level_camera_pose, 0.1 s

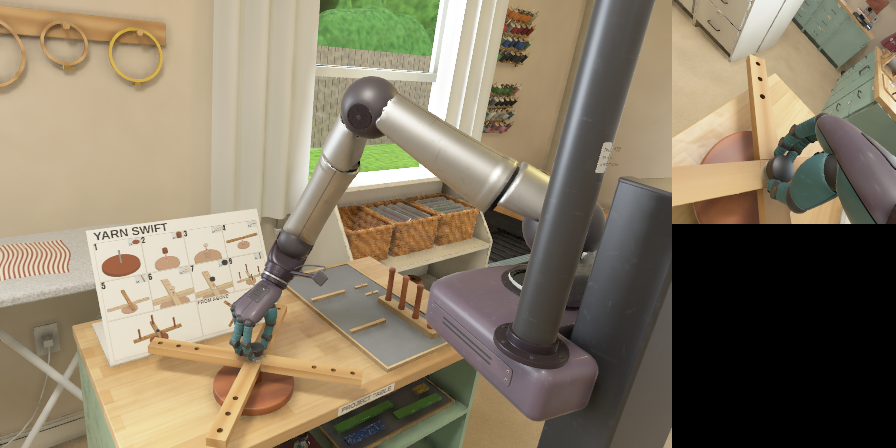R -111 598 838, 0 100 0, -65 0 -76, 25, tips 15 26 124, 24 66 125, 6 66 125, -10 41 58, -21 41 52. Camera 1479, 3 35 94, 100 -9 0
R472649460500600500435500424025t500500500i500500500m500500500r500500500l500500500

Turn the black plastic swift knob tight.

R472649460500600500405500468010t503527491i498487496m500489496r500501498
